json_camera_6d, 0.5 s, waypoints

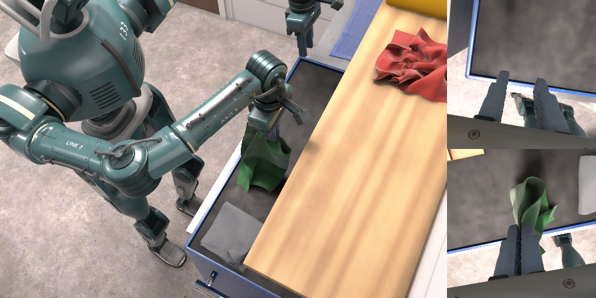R 112 -34 967, 16 53 83, -49 77 -40, 3. L 223 -274 1161, 20 66 73, -50 70 -50, 30. Base. Camera 1417, -12 -50 -86
{"right": {"position": [0.112, -0.034, 0.967], "rotation": [0.856, 0.348, -0.382, -0.492, 0.775, -0.396], "gripper": 0.003}, "left": {"position": [0.223, -0.274, 1.161], "rotation": [0.842, 0.266, -0.469, -0.502, 0.704, -0.502], "gripper": 0.030}, "base": [0.000, 0.000, 0.000]}

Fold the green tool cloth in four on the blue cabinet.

{"right": {"position": [0.135, -0.045, 1.010], "rotation": [0.860, 0.341, -0.378, -0.483, 0.783, -0.392], "gripper": 0.004}, "left": {"position": [0.225, -0.283, 1.162], "rotation": [0.846, 0.268, -0.460, -0.496, 0.712, -0.497], "gripper": 0.030}, "base": [0.000, 0.000, 0.000]}
